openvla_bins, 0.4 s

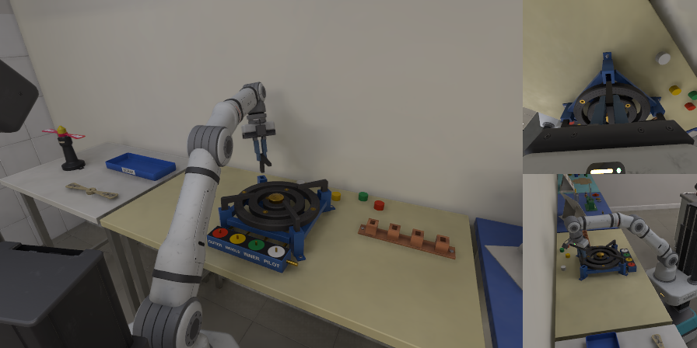R 1 -60 1052, 12 98 15, 96 -16 24, 12. Base. Camera 560, -4 -90 -43

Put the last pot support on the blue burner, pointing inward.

127 135 133 128 128 128 0 128 128 128
